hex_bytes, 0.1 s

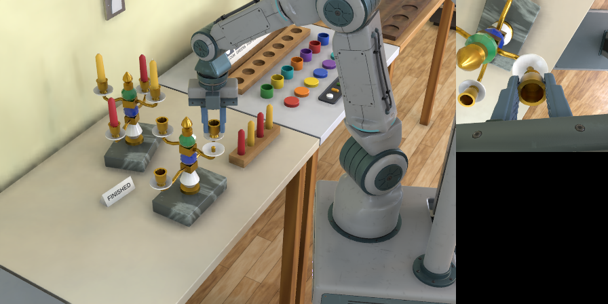R -37 898 1294, 1 100 0, 100 -1 0, 27. Base. Camera 1153, 0 60 80, 100 1 0

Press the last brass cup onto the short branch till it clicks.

7F47FB8027FD7F67F5D79800800800
